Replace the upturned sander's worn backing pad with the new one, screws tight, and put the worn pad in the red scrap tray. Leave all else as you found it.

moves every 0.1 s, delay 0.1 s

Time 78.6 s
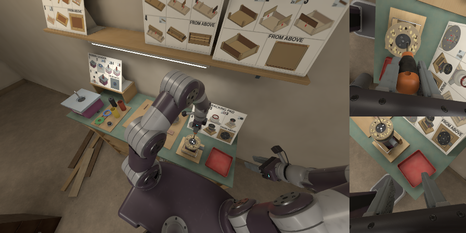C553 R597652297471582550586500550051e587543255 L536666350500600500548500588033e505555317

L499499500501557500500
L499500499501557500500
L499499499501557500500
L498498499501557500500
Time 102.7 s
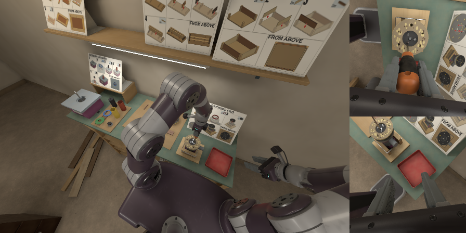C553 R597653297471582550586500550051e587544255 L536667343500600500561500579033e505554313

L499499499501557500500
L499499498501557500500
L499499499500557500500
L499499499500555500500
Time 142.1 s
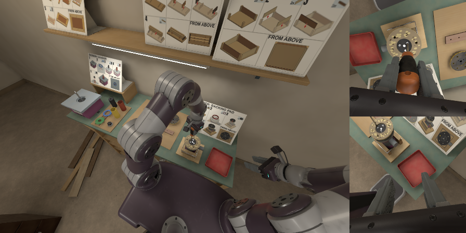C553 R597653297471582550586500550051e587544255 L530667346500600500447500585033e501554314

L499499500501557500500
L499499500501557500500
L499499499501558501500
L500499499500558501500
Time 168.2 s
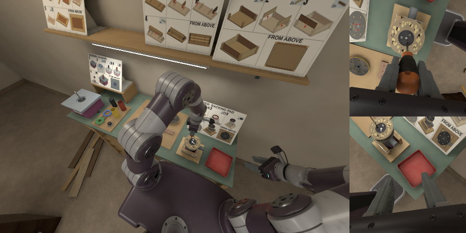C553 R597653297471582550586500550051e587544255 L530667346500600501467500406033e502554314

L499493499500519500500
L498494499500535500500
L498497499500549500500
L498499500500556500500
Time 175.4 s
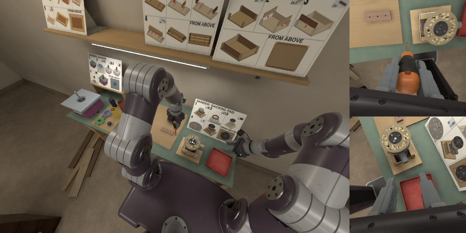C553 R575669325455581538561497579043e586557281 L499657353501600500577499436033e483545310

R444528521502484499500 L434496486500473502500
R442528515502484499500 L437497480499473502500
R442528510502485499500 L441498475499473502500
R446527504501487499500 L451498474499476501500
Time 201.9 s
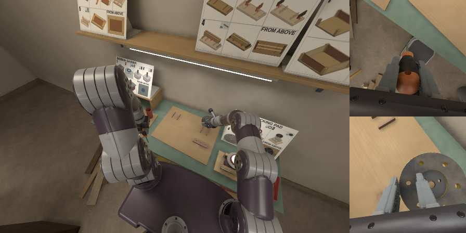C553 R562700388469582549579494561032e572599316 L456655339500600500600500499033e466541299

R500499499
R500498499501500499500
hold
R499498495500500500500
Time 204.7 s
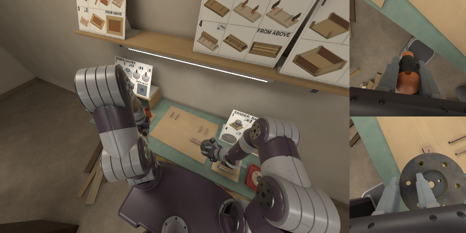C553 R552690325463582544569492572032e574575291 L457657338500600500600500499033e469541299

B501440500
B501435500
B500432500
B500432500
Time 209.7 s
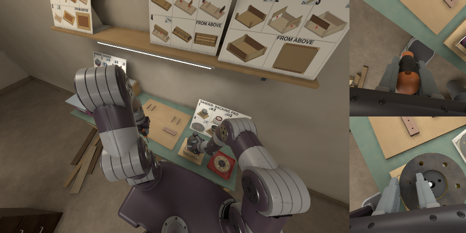C553 R529699340463582544569493572032e553584299 L456657339500600500600500499033e466541300

R500501498
R500501499
R500501499
R500503499
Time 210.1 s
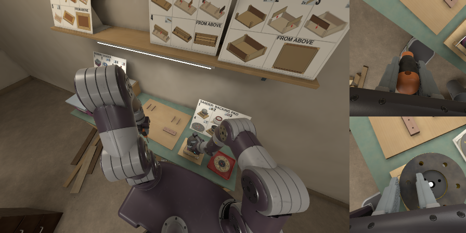C553 R529700339463582544569493572032e553585300 L456657339500600500600500499033e466541300

R501505498
R501504498
R501502499
hold
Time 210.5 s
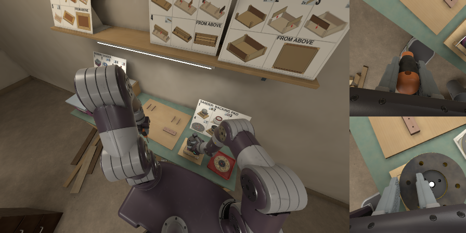C553 R529702339463582544569493572032e553587300 L456657339500600500600500499033e466541300

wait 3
R501500499
hold
R501499499500500500515
R501499499500500500507
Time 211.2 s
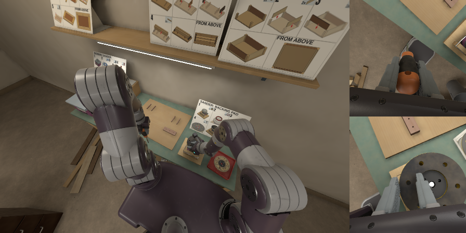C553 R529702339463582544569493572032e553587300 L456657339500600500600500499033e466541300

R500499499500500500497
R500499498
hold
R501496499500500500497
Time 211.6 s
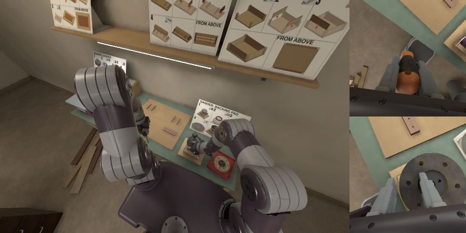C553 R529702339463582544569493572044e552587300 L456656339500600500600500499033e466541300

R501493499
R502489499
R504486498500501500500
R511486496500503501500
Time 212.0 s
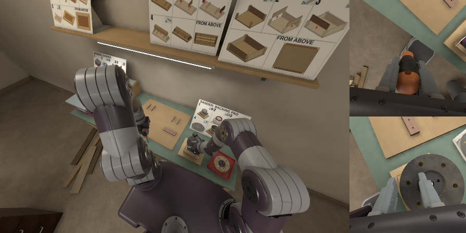C553 R529699339463582544569493572041e553584299 L456657339500600500600500499033e466541300

R521490493500505501497
R535495490499507501500
R546498488499510501497
R558500485499513501500
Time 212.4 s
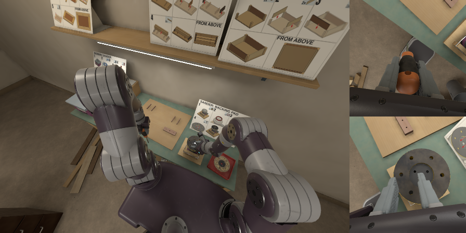C553 R538695337465582546574494567038e559580297 L456657339500600500600500499033e466541300

R565500483499514501500
R568500483499515501500
R567500483499516501500
R566501483499515501500
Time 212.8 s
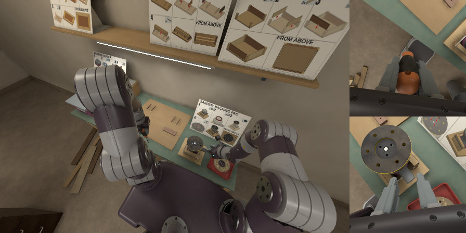C553 R564695331472581551585497552035e577579292 L456656339500600500600500499033e466541300

R563504484499514501497
R554512486499513501500
R544522489499511501500
R531534492499507500500
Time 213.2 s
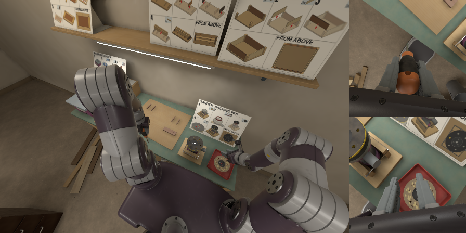C553 R589697325481581555594500534032e595582285 L456656339500600500600500499033e466541301

R519543495499504499500
R509549497e514548507 Le500500501
R503552498500502499500
R500547499500501499500
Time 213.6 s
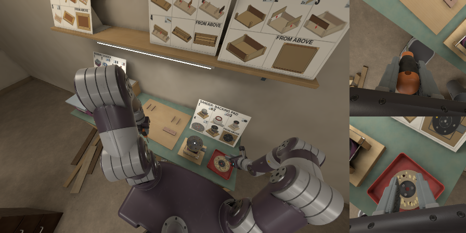C553 R598714323484582555596501528032e603598286 L456656339500600500600500499033e466541301

R499537499
R500525498
R500515498
R500507499
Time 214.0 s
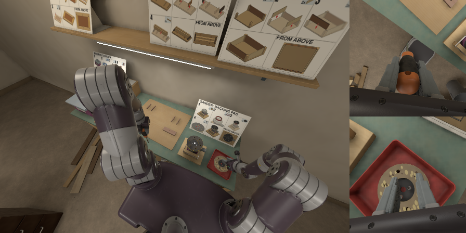C553 R598730323484582555596501527032e605614287 L456656339500600500600500499033e465541300

hold
hold
hold
hold
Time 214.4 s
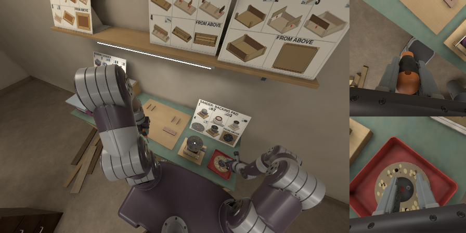C553 R599732323485582555596500527032e605616287 L456656339500600500600500499033e466541301

hold
R499499499
R499499500
R499499500
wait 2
R499500499500500500496
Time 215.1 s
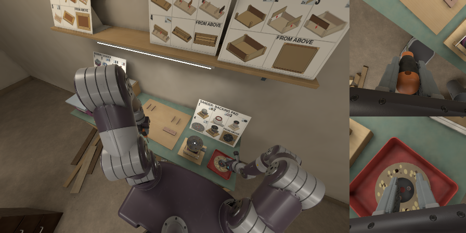C553 R598732323485582555596500527032e605616287 L456656339500600500600500499033e466541301

R499502498
R499505498500500500496
R500508498
R500509498500500500496
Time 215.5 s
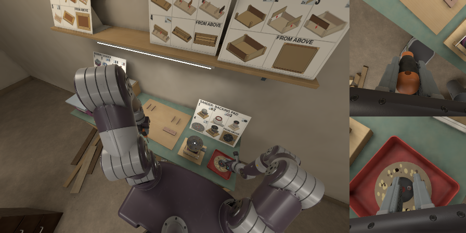C553 R598734323485582555596500527024e604617287 L456656339500600500600500499033e466541301

R499508498
R499506498
R499503498
hold
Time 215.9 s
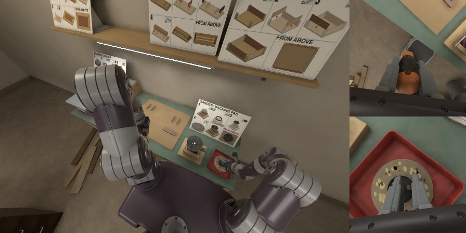C553 R598737323484582555596500527020e604621287 L456656339500600500600500499033e465541301

hold
R500500499500500500496
hold
R500499499500500500496
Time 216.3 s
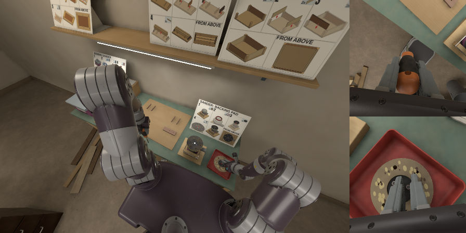C553 R598738322485582555596500527016e605621287 L456656339500600500600500499033e466541301

hold
R499499499501500500497
hold
R499499499500500500497
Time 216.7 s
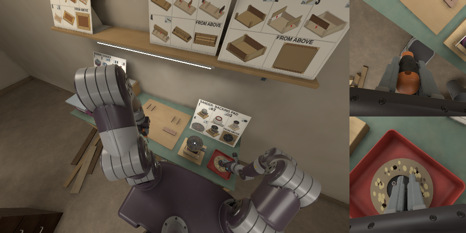C553 R598738322485582556596500527009e605621287 L456656339500600500600500499033e466541301

hold
hold
hold
R500497499
R500494499
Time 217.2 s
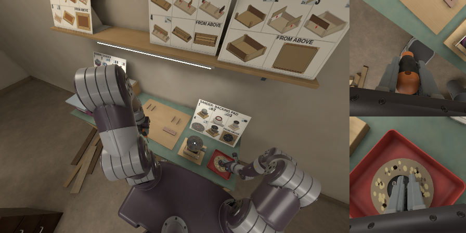C553 R598738322484582555596500527008e605621287 L456656339500600500600500499033e466541301

R500488499
R500483499
R499476499
R499469499
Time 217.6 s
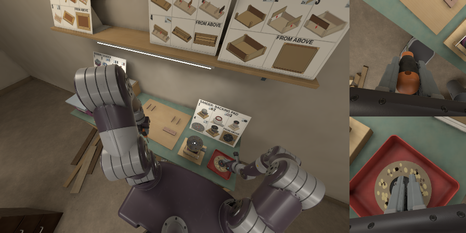C553 R598732322485582555596500527008e605617287 L456656339500600500600500499033e466541301

R499458499
R499449500
R498443500
R496442501
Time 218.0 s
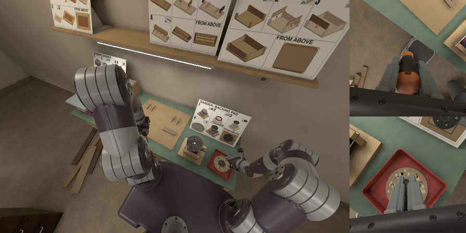C553 R598714322485582555596500526008e603600285 L456656339500600500600500499033e465541301

R488448505500497500500
R478458510500495500500
R465470517500492501500
R454481522500490501500
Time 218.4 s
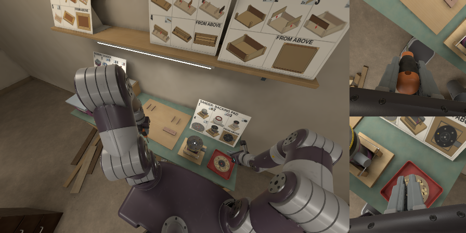C553 R592694325483582554595499530008e596580284 L456656339500600500600500499033e466541301

R444490527500488501500
R438496529500486501500
R435499530501485501500
R436499529501486501500
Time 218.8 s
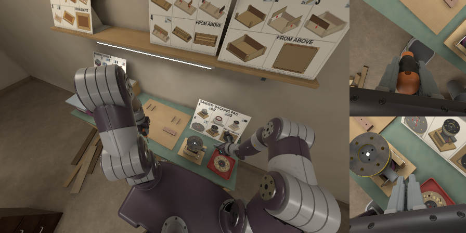C553 R568690337474582550588500547008e581575291 L456656339500600500600500499033e466541300

R441499527501487501500
R448500524501489501500
R460502518501491500500
R471505513500493500500
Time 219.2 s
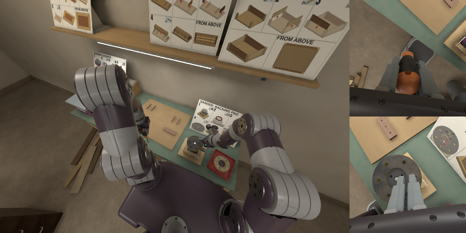C553 R545691348465582545579500561008e565577299 L456656339500600500600500499033e466541300

R483510507500496501500
R492514502e497515510
R498513499e500512507
R501509499e500508505
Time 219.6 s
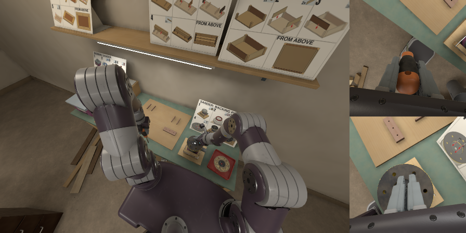C553 R538696351463582543576500565008e560582303 L456657339500600500600500499033e466541300

hold
hold
hold
hold
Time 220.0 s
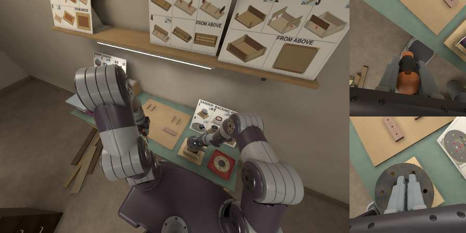C553 R539698351463582544576500565008e560584304 L456657339500600500600500499033e466541301

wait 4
R501499498
hold
R501500498
hold
